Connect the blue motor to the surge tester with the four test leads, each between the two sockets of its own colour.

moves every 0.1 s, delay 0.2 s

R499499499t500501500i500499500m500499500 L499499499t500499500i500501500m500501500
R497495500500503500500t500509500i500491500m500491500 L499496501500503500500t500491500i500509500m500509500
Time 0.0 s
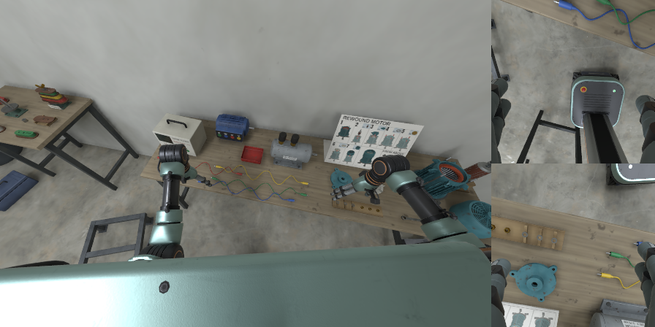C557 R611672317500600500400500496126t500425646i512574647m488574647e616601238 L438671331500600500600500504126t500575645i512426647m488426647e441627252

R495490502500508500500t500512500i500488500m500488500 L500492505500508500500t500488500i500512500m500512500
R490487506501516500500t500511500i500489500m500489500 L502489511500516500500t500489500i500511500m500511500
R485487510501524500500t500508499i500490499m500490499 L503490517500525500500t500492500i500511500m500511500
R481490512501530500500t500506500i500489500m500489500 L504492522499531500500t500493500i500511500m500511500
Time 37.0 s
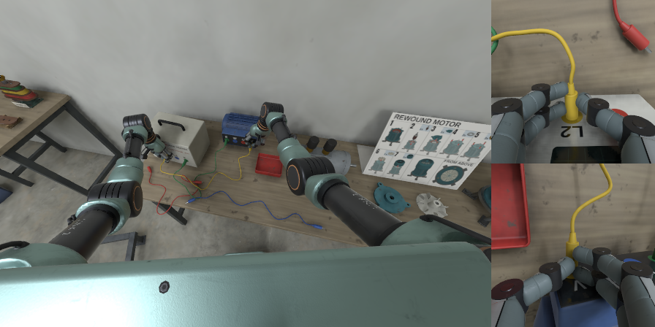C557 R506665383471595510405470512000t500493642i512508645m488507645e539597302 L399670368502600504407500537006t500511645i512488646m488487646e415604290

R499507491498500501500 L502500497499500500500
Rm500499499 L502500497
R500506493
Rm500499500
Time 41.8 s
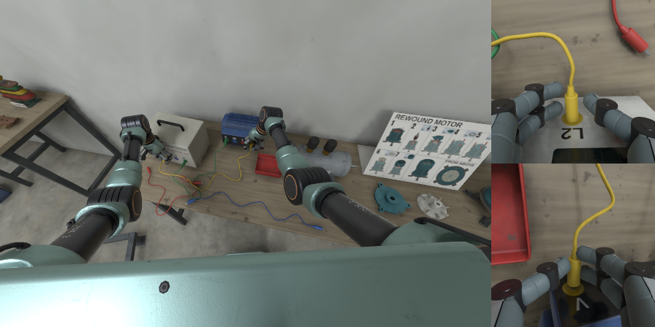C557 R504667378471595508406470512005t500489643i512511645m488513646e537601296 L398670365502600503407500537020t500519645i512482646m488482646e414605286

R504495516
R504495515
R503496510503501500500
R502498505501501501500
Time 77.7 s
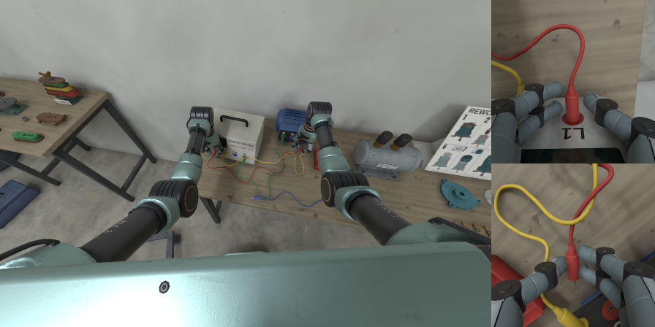C557 R564664374496600502434496575009t500487645i512512647m488512647e563605294 L459665369501600502407500536021t500519645i512482646m488481646e451604288

R502494504505472504500
R502498503504474504500
R502500502503477504500
R501500500503483503500
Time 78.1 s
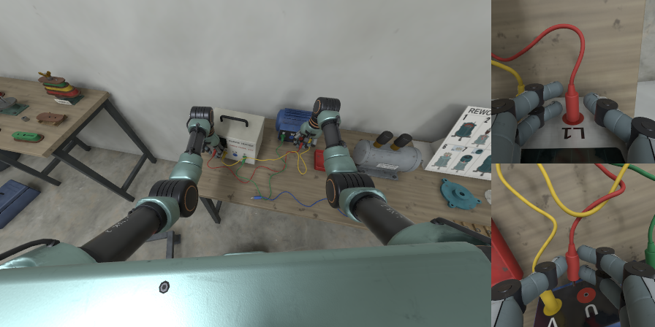C557 R564660376489599506410487542009t500487645i512512647m488512647e566606293 L459665369501600502407500536021t500519645i512482646m488481646e450604289

R500500499502491502500
hold
R499498499500499500500
hold
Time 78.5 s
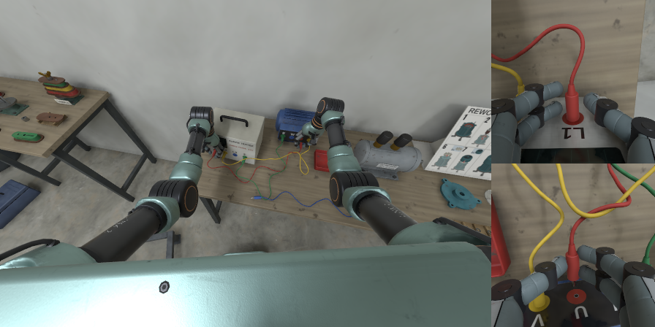C557 R565660377483598506404483521009t500487645i512512647m488512647e568605293 L459665369501600502407500536021t500519645i512482646m488481646e450604288

hold
R500499502
R500500505
R500500506
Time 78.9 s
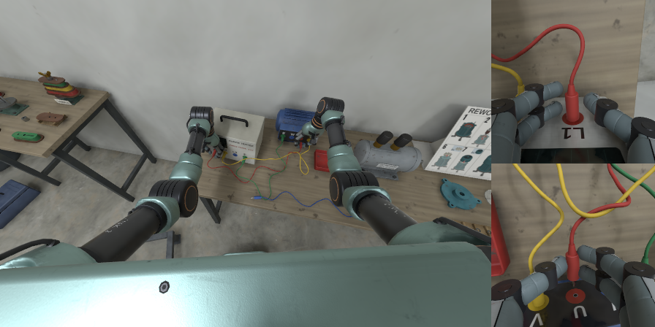C557 R565660377484598506404483521009t500487645i512512647m488512647e568604293 L459665369501600502407500536021t500519645i512482646m488481646e450604289

R501499505499499500500
R501498505
R501498506500500500500
R501498506
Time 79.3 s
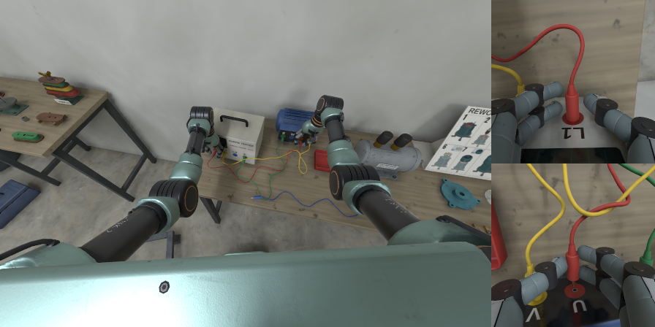C557 R565661380483598505404483520009t500487645i512512647m488512647e568601297 L459665369501600502407500536021t500519645i512482646m488481646e450604288

R501497507501500500500
R501498505
hold
hold
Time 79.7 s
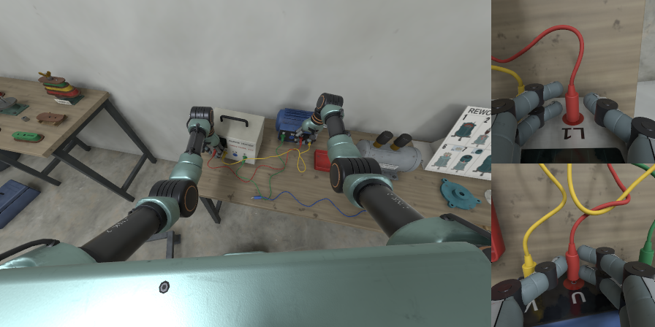C557 R566660383483598505404482520008t500487645i512512647m488512647e567597300 L459665370501600502407500536021t500519645i512482646m488481646e451604289

hold
hold
R500498500t500511495i500491496m500492496
R500498499t500504499i500497499m500497499
R500499497500498500500t500499500i500501500m500501500
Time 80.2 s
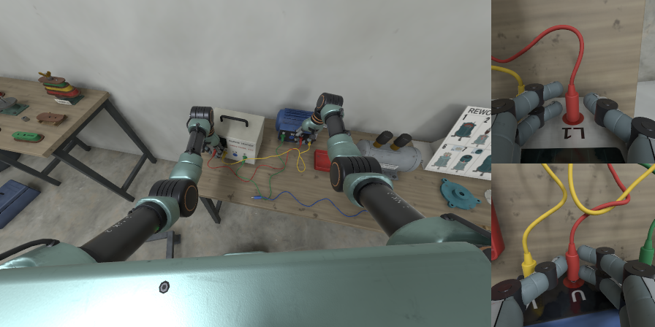C557 R566660383483598505404482520009t500487645i512512647m488512647e567597301 L459665370501600502407500536021t500519645i512482646m488481646e451604289

R500500496501496500500t500498500i500502500m500502500
R499501495501495499500t500497500i500503500m500503500
R499501495501496499500t500505498i500495498m500496498
R499501497500497500500t500516493i500487495m500487495
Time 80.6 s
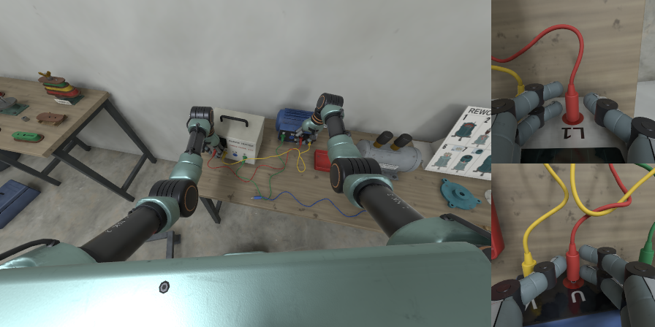C557 R566661382483598505403482518012t500485646i512514647m488513647e567598300 L459665369501600502407500536021t500519645i512482646m488481646e451604289

Rt500525488i500480492m500480492
Rt500525487i500480491m500479491
R500499499
R500499501501500500500t500518490i500485493m500484493
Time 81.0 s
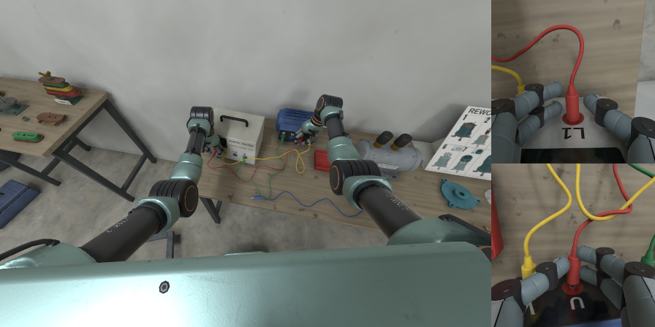C557 R566661381483598505402483513006t500489644i512511646m488512646e567598299 L459665369501600502407500536021t500519645i512482646m488481646e451604289

R501498504t500516492i500487494m500485494
R502496509502500499500t500518490i500485493m500483493
R503494514503500499500t500521489i500483492m500481492
R504494517504501499500t500523487i500480491m500479491
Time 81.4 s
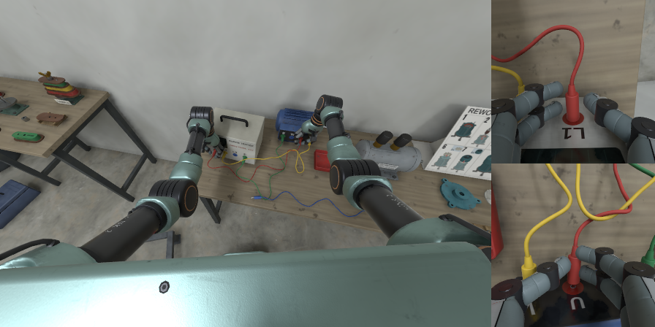C557 R566662382483598505402483513005t500489644i512511646m488512646e567598300 L459665370501600502407500536021t500519645i512482646m488481646e451604289

R504494519m500479490
R504494519
R504494517
R503496511504501500500
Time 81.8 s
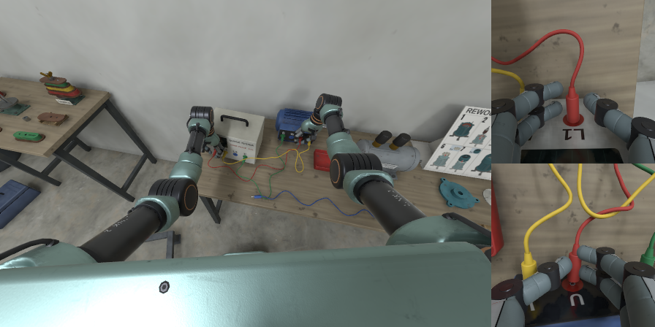C557 R566661385484599505402483513005t500491644i512512646m488512646e567594305 L459664371501600502407500536021t500519645i512482646m488481646e451604291

R502499503502501500500
R501500500500501500500
R500501498
R499501497
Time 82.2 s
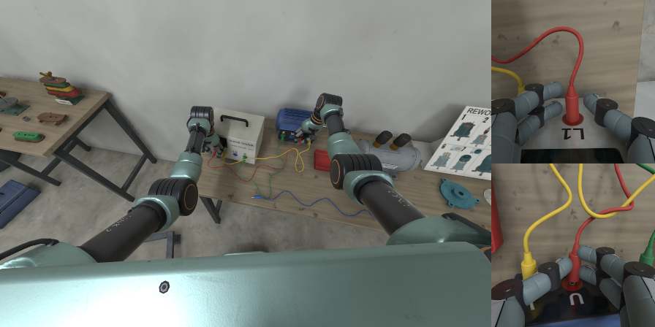C557 R566661384484598506402483512004t500491643i512512646m488512646e567596302 L459665370501600502407500536021t500519645i512482646m488481646e451604290

hold
hold
R500501498t500517491i500485493m500484493
R500501499t500506497i500495498m500494498
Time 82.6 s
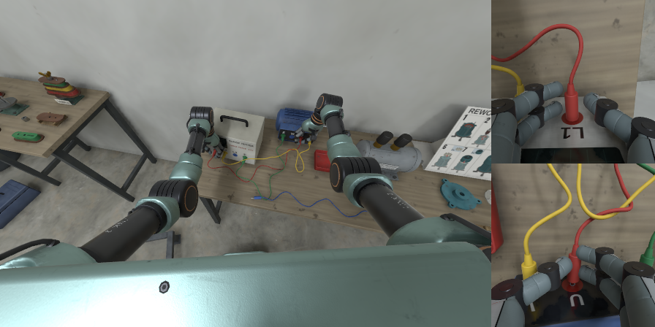C557 R566661383484598506402483513004t500491643i512511646m488512646e567597300 L459665370501600502407500536021t500519645i512482646m488481646e450604289

Rt500499500i500501500m500501500
Rt500498500i500502500m500502500
R499502496t500497500i500503500m500503500
R499503496
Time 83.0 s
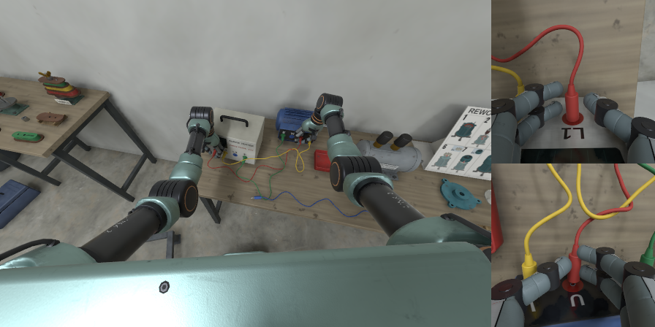C557 R566661383484598506402483513006t500490644i512512647m488513647e567597301 L459665369501600502407500536021t500519645i512482646m488481646e451604289

Rt500498500
R499499498
hold
Rt500501500
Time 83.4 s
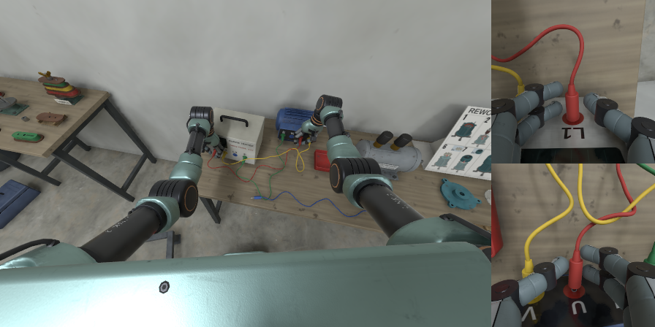C557 R566662382484599505402483513012t500487644i512515647m488516647e567597300 L459665369501600502407501536021t500519645i512482646m488481646e450604288

R500498499501500500500t500499501i500501500
R500499499507500499500
R500500498514500497500t500498502i500498500m500498500
R499501496512500497500t500502501i500495500m500495500
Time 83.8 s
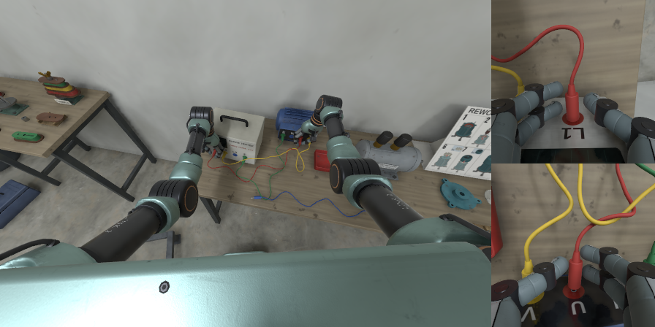C557 R566662382484598506402483513013t500486644i512516647m488516647e567598299 L459665369501600502407500536021t500519645i512482646m488481646e450604288

R499499498506500499500t500504501
Rt500505500i500495500m500500499
Rt500501500i500494500m500501499
Rt500506497i500495498m500493498
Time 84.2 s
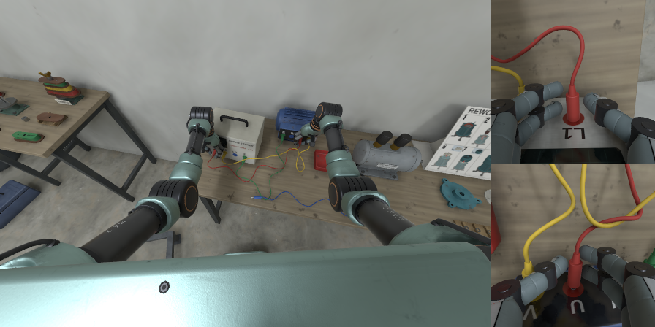C557 R566662383487597521402484511010t500487646i512513647m488514647e568607291 L459665370501600502407500536021t500519645i512482646m488481646e450604289

Rt500514493i500489495m500486496
Rt500518491i500486493m500484494
Rt500515493i500489495m500486495
R500498499496500501500
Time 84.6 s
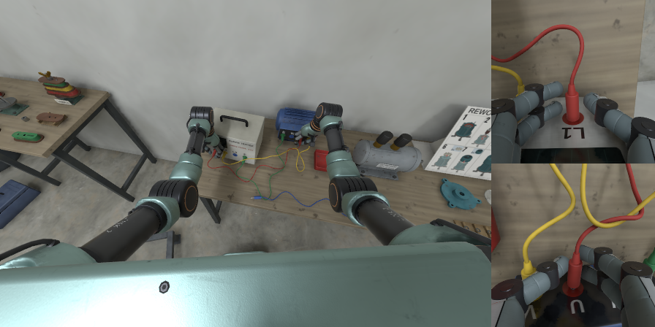C557 R566663382487597521402484511006t500489645i512510647m488513647e568607291 L459665369501600502407500536021t500519645i512482646m488481646e450604289

R500497500492500502500
R500496501490500502500
R500495500490500502500
R500495500494500501500t500516492i500488494m500484493
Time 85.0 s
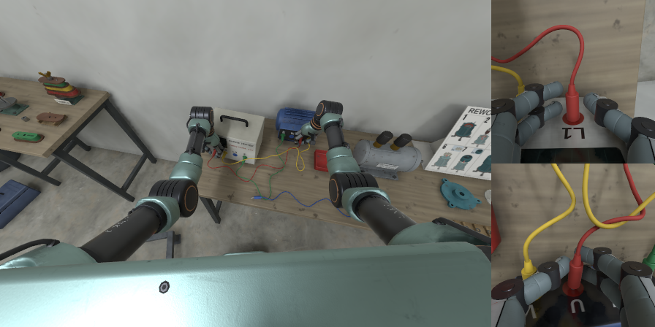C557 R566662383485598515402483511004t500490644i512509646m488513647e568604294 L459665370501600502407500536021t500519645i512482646m488481646e450604289

Rt500518490i500486493m500482492
R500496499500500500500t500519490i500485493m500481492
hold
hold
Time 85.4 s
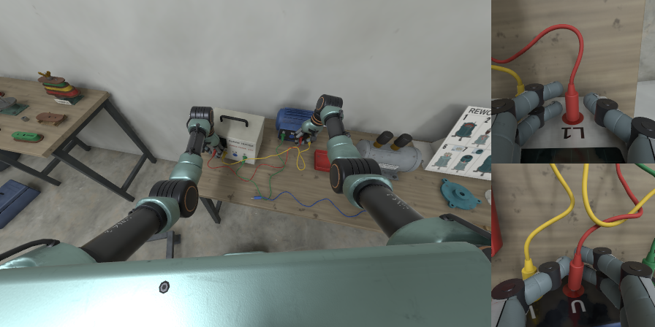C557 R566662382483598506402483513003t500491644i512509646m488513647e567598299 L459665369501600502407500536021t500519645i512482646m488481646e451605288

Rt500515492i500489494m500485493
R500498499t500504497i500498498m500494497
R500499499503500499500t500493501i500506501m500503500
R499499500508500498500t500490502i500508501m500505500
R499499500508500498500t500490502i500508501m500505500
Rt500494501i500506500m500503500
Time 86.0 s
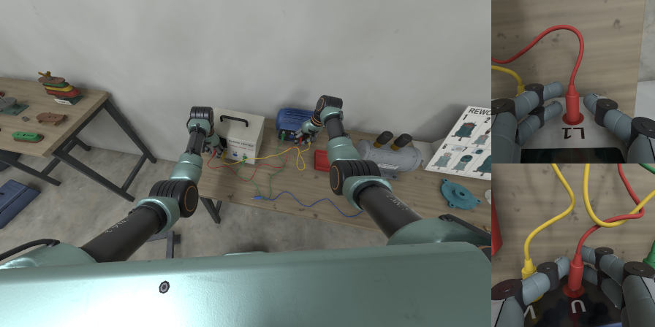C557 R566662383484598509402483512009t500488644i512512646m488515647e567599299 L459665369501600502407500536021t500519645i512482646m488481646e451604288

Rt500498500i500503500m500501500
R499500498i500500499
Rt500501500i500499500
hold
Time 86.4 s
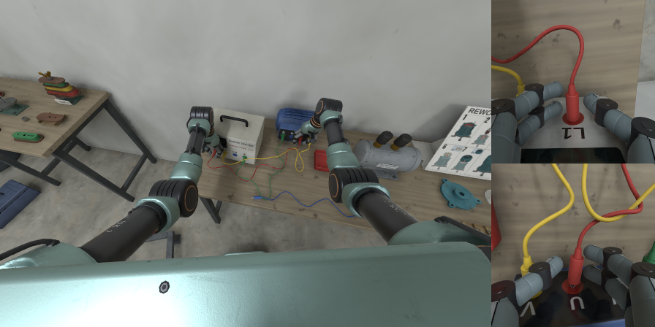C557 R566662383486598514402484511021t500481646i512519647m488518647e567603295 L459665369501600502407500536021t500519645i512482646m488481646e450604289

hold
Rt500502500i500499500m500498500
Rt500505500i500495500m500495500
Rt500505500m500495500
Rt500505500i500495500m500495500
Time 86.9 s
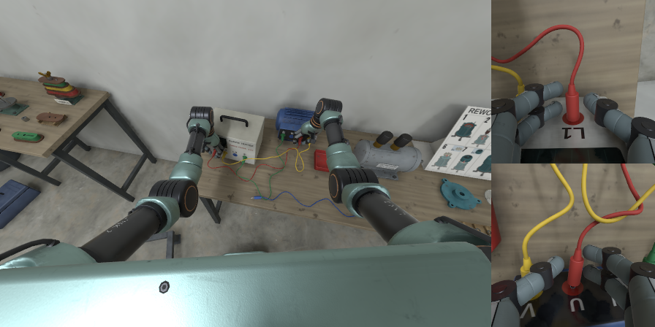C557 R566662383486598514402484512018t500483646i512518647m488517647e567603295 L459665369501600502407500536021t500519645i512482646m488481646e450604289

Rt500505500i500495500m500499500
Rt500501499i500499499m500498499
Rt500509496i500493497m500491497
Rt500517491i500486494m500485494
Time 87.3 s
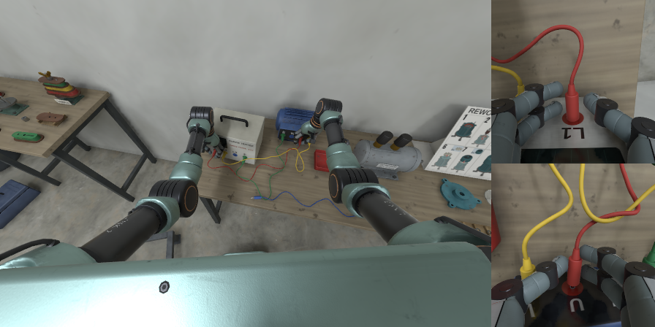C557 R566662383485598514402484512010t500487646i512514647m488514647e567603295 L459665369501600502407500536021t500519645i512482646m488481646e451604289

Rt500521489i500483493m500482492
R500498499498500501500
R500497500495500501500i500484493
R500496500494500501500
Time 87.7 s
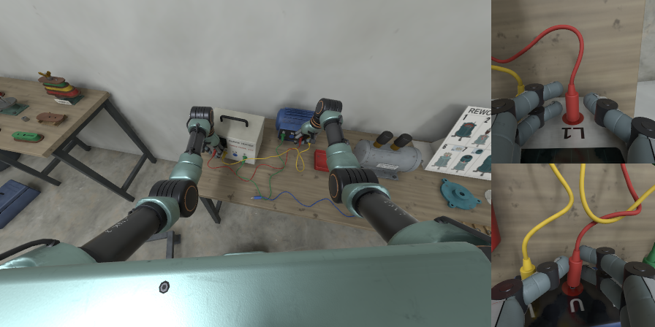C557 R566662383485598513402484512006t500489644i512512646m488513646e567603295 L459665369501600502407500536021t500519645i512482646m488481646e451604289

R500496499495500501500
hold
hold
R500498499500500500500
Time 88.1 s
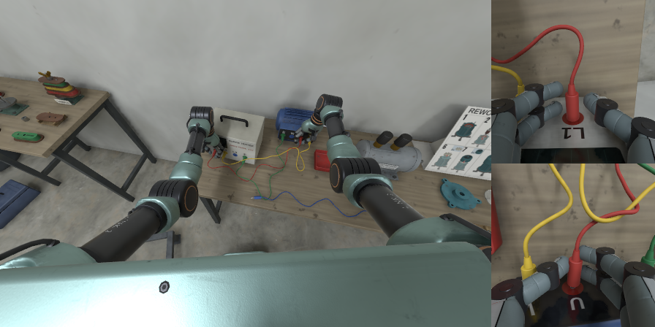C557 R566662383483598506402483513006t500489644i512512646m488513646e567597300 L459665369501600502407500536021t500519645i512482646m488481646e451604288

hold
Rt500521489i500484493m500482492
R501498501
R502498504501500500500
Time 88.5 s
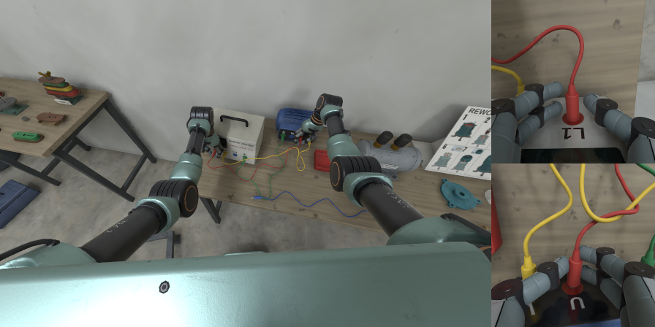C557 R566662383483598505402483513006t500489644i512512646m488513646e567596301 L459665369501600502407500536021t500519645i512482646m488481646e451604288

R502497508502500499500
R503495511503500499500
R503495514
R504494515503501500500
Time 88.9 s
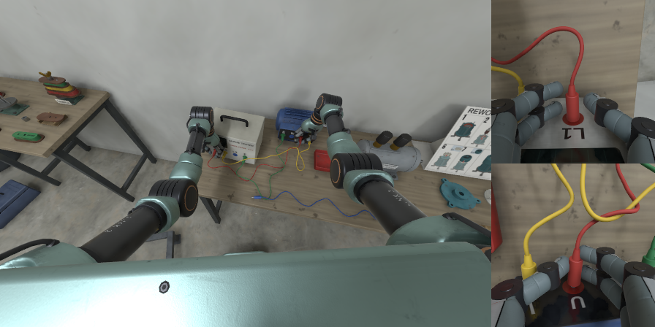C557 R566662384484599505402483512006t500490644i512512646m488513646e567595303 L459665370501600502407500536021t500519645i512482646m488481646e451604290

hold
R502493509
R501495504502501500500
R500497499500501500500
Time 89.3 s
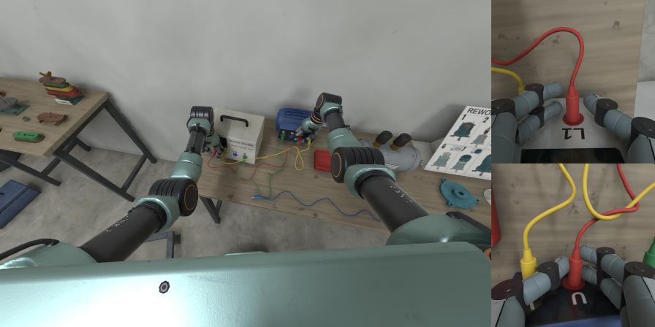C557 R567662386483598506402483512006t500490644i512512646m488513647e567591305 L459665370501600502407500536021t500519645i512482646m488481646e451604290

R500497497
R499498496500500500500
R499498496 L500499498
hold
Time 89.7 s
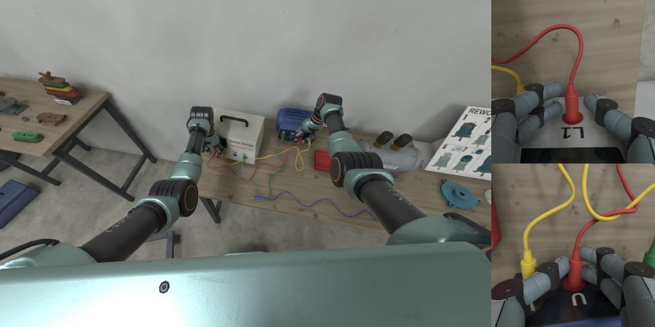C557 R566662384483598506402483513006t500490644i512512646m488513647e567594302 L459665369501600502407500536021t500519645i512482646m488481646e450604289

hold
R499499498t500520490 L499492498503500497500
Rt500512494i500490495m500489495 L499485498506500495500
R500498498t500499499i500500499m500499499 L497479496506497495500
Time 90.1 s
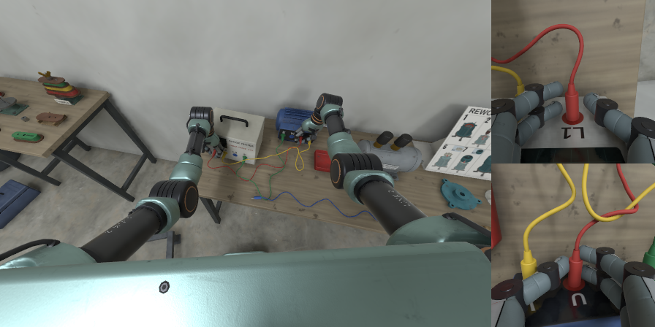C557 R566662384483598506402483513006t500490644i512512646m488513647e567595301 L459665369502600503407501536021t500519645i512482646m488481646e450605288

R500497499t500492501i500506500m500505500 L497478493504493495500
R500492499t500491501i500506500m500505500 L494483487503484494500
R500485498500501500500t500492501i500505500m500505500 L491491481502476494500
R500479494500503500500t500497500m500502500 L488496476501471493500
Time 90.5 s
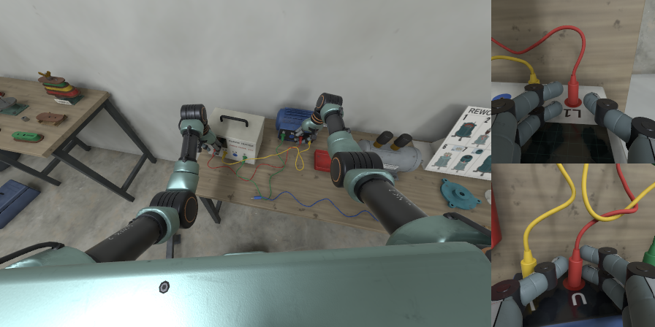C557 R566662385483598505402483513013t500485645i512515646m488516647e567594302 L458656368509599511405506529021t500519645i512482646m488481646e450610283

R500477489500506499500i500501500 L487498474500470492500
R501483479499512499500t500501500m500499500 L487499474499472493500
R502490470499517499500i500499500 L488499476498473494500
R503495460499522498500 L489499476496473496500
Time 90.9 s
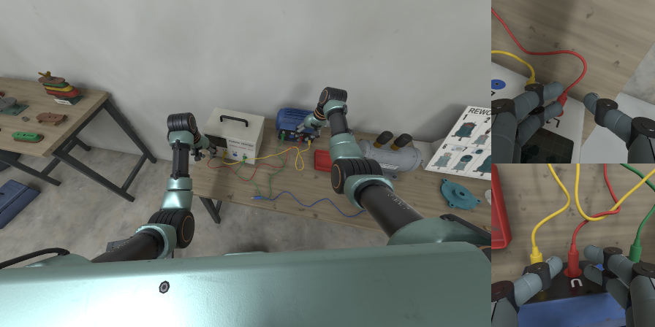C557 R567653382485599507403484520022t500480645i512519646m488519647e568598299 L453655358514598517402516488021t500519645i512482646m488482646e447618272

R503497452499525498500 L488500475494471498500
R503499447498527498500 L487500474492469499500
R504499447498527498500 L487499474492469500500
R504499448498527498500 L487499474493469500500
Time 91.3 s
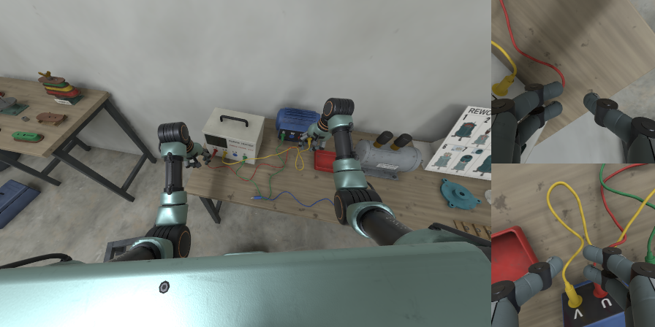C557 R568652364490599510415486551020t500481645i512518646m488518647e572612283 L448655348511598516417518447021t500519645i512482646m488482646e445622263

R504499448498527498500 L488499474494469499500
R504499449498527499500 L488501475495469498500
R504500447498528499500 L487504474496469498500
R504500448499528500500 L488509475497469499500
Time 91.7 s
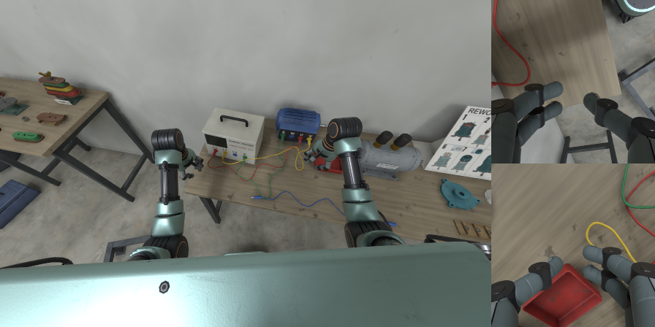C557 R570652342497599510442490581020t500481645i512518646m488518646e577621264 L442655337506599511450512414021t500519645i512482646m488482646e443625257

R504500447499528500500 L489514478496470500500
R504503448498527500500 L492514483494475503500
R504509448495528500500 L495510489492482505500
R504516453494527501500 L498505495494490505500
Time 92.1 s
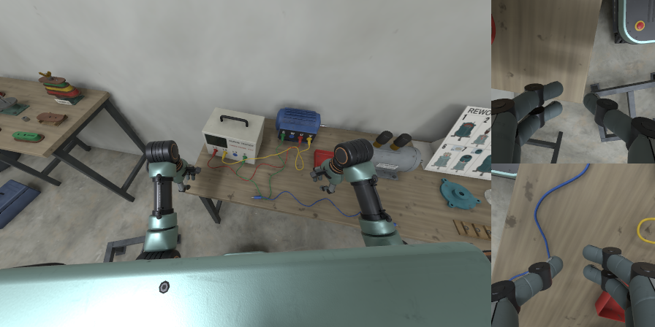C557 R571652319502600509480492598020t500481645i512518646m488518646e587622244 L437660328503600507493507401021t500519645i512482646m488482646e440627249

R504520459495526501500
R503517467496522501500
R501510478498515500500
R500505488499508500500
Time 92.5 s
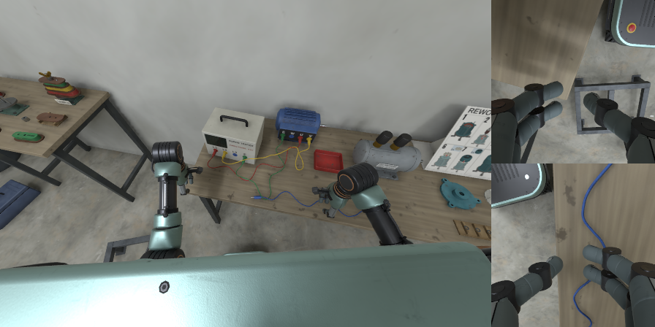C557 R573659299503600501519499598020t500481645i512518646m488518646e596617227 L436662325497600500505500400021t500519645i512482646m488482646e442627249

R500502495
R500500499500501500500
hold
hold
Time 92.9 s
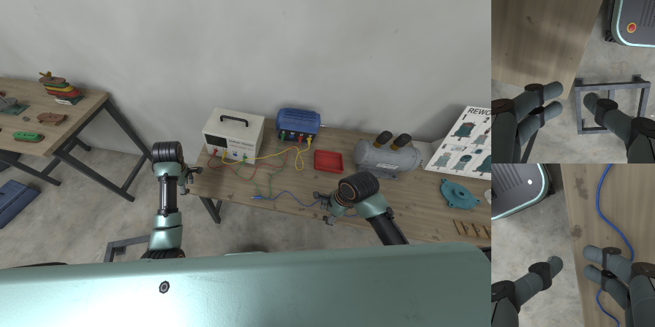C557 R573662295503600499529500596020t500481645i512518646m488518646e599614222 L436662326497600500505500400021t500519645i512482646m488482646e443627250

B499497500
B498488500
B497476500
B495464501
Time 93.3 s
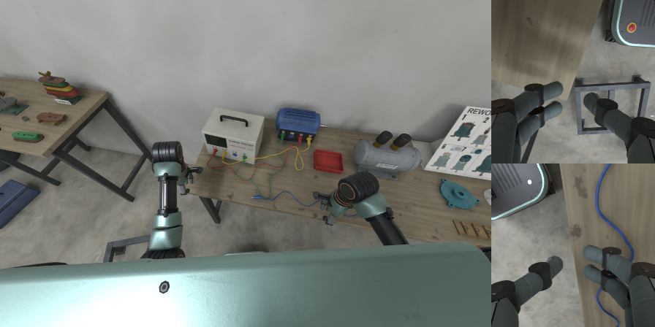C557 R574662295503600499530500596020t500481645i512518646m488518646e599614222 L437662325497600500505500400021t500519645i512482646m488482646e443627250

B493453501
B492446501
B491440501
B490437501
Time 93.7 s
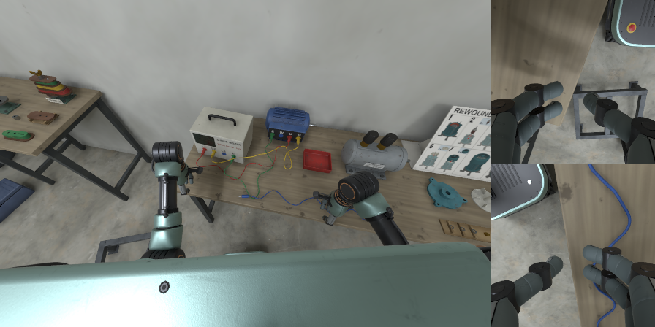C557 R574662295503600499530500596020t500481645i512518646m488518646e596614222 L437662325497600500505500400021t500519645i512482646m488482646e440627250

B490435501
B491437501
B491440502
B492447501
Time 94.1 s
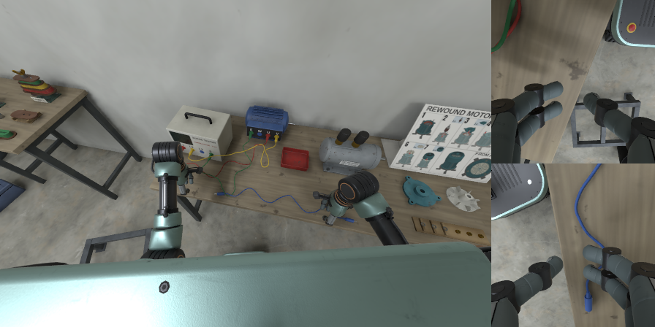C557 R573662295503600499530500596020t500481645i512518646m488518646e595614222 L436662326497600500505500400021t500519645i512482646m488482646e439627250

B493454501
B495464501
B496474501
B498488500
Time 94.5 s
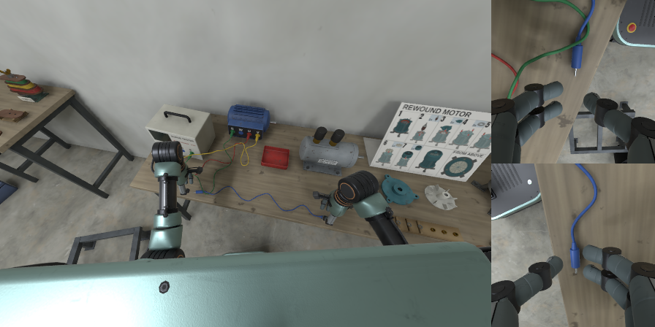C557 R573662295502600499530500596020t500481645i512518646m488518646e595614222 L435662326496600500505500400021t500519645i512482646m488482646e439627250

hold
hold
hold
hold
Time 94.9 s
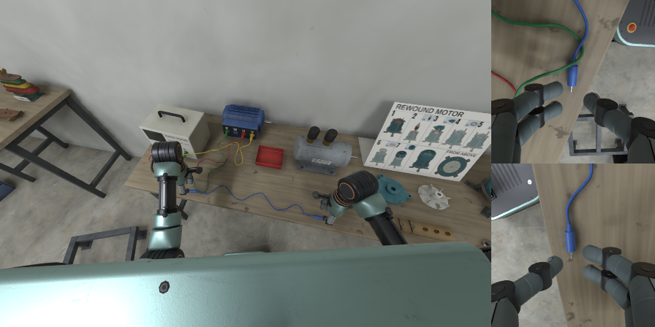C557 R573662295503600499530500596020t500481645i512518646m488518646e597615222 L435662326497600500505500400021t500519645i512482646m488482646e441627250

hold
hold
hold
hold
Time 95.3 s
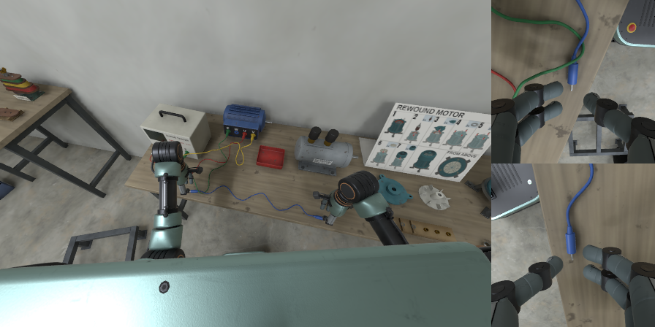C557 R573662295503600499530500596020t500481645i512518646m488518646e598614222 L436662326497600500505500400021t500519645i512482646m488482646e442627250

R498503499 L497503500500501500500
R497509498 L496508501500502500500
R496517498500499500500 L495514500500502500500
R496522498500499499500 L494518499
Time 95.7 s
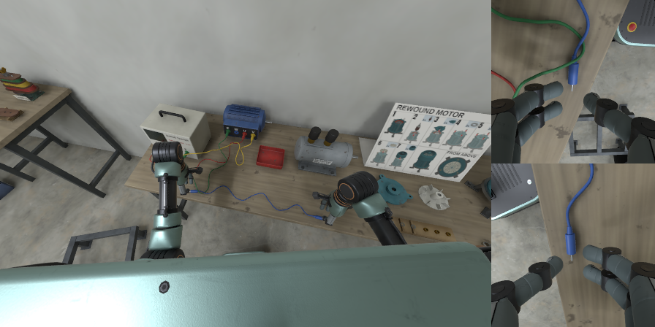C557 R573662295503600499529500596020t500481645i512518646m488518646e598615222 L436662326497600500505500400021t500519645i512482646m488482646e442627250

R497521499 L495519499
R498519499 L498520499
R499513500 L500515499
R500508499t500504500i500497500m500496500 L501510499
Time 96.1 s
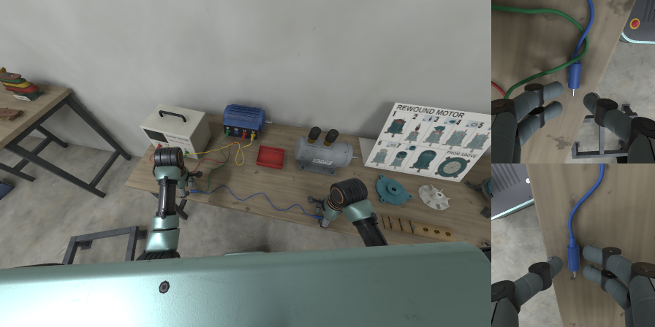C557 R572672295503600499529500596020t500481645i512518646m488518646e589619219 L434671326497600500503500400021t500519645i512482646m488482646e440628248

Ri500496500m500495500 L504505499
R500501499t500505500m500495500 L509501500
Rt500505500i500496500m500495500 L512499500
Ri500496500m500495500 L512499500
